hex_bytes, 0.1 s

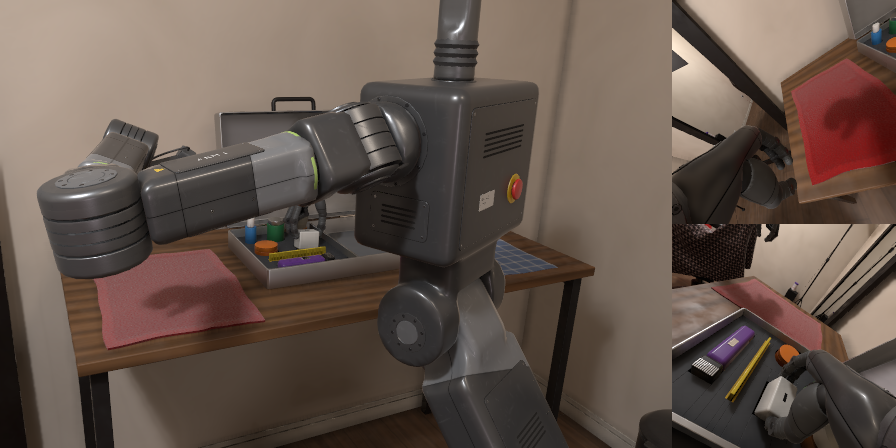R -57 496 1481, -3 99 -14, -89 -9 -44, 50, tips 16 12 125, 24 77 125, 7 77 125, -10 43 55, -22 42 51. L -354 368 970, 0 100 0, 65 0 -76, 18, tips 15 -30 124, 23 -63 125, 6 -64 125, -10 -40 66, -21 -39 60. Base. Camera 560, 1 30 95, 100 -4 0

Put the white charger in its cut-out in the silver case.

80E80D81D83B7A8800A25800800800800800800800800800800800800800800800800800800800800800D03800800800800800800800800800800800800800800800800800800
